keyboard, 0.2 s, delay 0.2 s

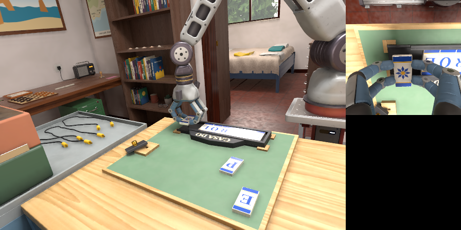R 20 324 750, 0 100 0, 82 0 -57, 31, tips 18 -24 130, 18 22 129, -18 23 130, -18 -24 130. Base. Camera 369, -4 36 93, 99 12 0

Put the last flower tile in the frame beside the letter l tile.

> f1 x15
